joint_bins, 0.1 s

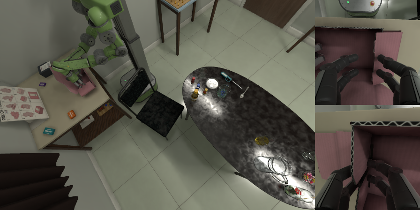R joints -21 -9 72 35 30 -126 -32, 506 -105 15, 3 -26 -96, -9 96 -26, 0, tips 19 -7 146, 18 5 144, -18 4 144, -18 -7 146. L joints -14 -13 90 32 55 -141 -20, 503 93 112, 0 0 -100, -1 100 0, 39, tips 18 28 146, 18 -27 147, -18 -28 147, -18 28 147. Torso joints 654. Base. Camera 209 1085 1092, -12 -34 -93, -79 60 -13

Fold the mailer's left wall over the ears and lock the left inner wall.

128 128 128 128 128 128 128 0 128 128 128 128 128 128 128 128 128 128 128 128 128 128 128 128 128 128 128 80 128 128 128 128 128 128 128 128 128 128 128 128 128 128 128 128
